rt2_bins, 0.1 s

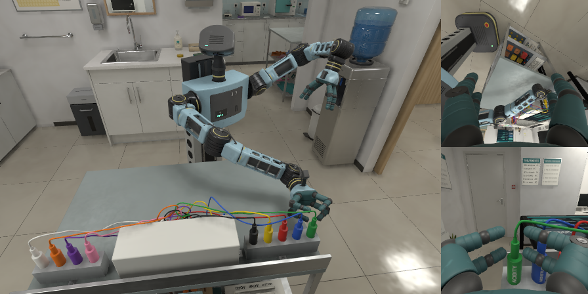R 775 -176 144, 84 -52 11, -53 -85 1, 23, tips 19 -20 109, 19 20 109, -19 20 109, -19 -20 110. L 452 229 287, -1 -41 -91, 100 -3 0, 112, tips 19 66 131, 19 -66 131, -19 -66 131, -19 66 131. Base. Camera 991 -684 734, -66 49 -57, 60 80 -1

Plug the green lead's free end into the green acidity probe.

0 123 132 129 140 120 130 206 128 128 128 128 128 128 128 128 128 128 128 128 128 128 128 128 128 128 0 128 128 128 128 128 128 128 128 128 128 128 128 128 128 128
